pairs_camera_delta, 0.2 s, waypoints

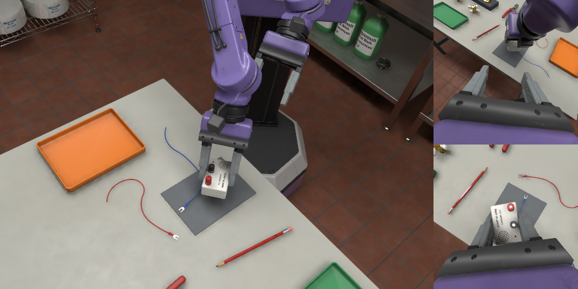R 1 62 844, -17 93 34, -98 -20 5, 49. L 106 -108 893, -38 93 1, -91 -37 20, 69. Camera 758, 7 -63 -78

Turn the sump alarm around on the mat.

R: position x=+28 y=-3 z=+21 rotation rx=-1.1 ry=+7.4 rz=+8.7 grip=-14 | L: position x=-4 y=-3 z=+1 rotation rx=-0.1 ry=+0.2 rz=-0.1
